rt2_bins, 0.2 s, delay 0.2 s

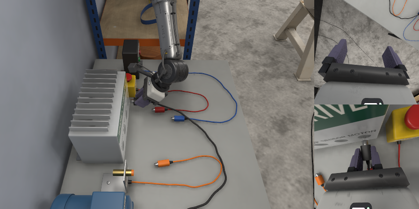R 94 -563 945, 0 -61 -79, -100 0 0, 24. L 479 -54 1310, 11 -30 -95, -95 -32 -1, 94. Camera 623 -511 1569, -63 1 -78, 0 100 1

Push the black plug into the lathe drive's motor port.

0 129 117 129 126 129 128 254 128 128 128 128 128 128 0
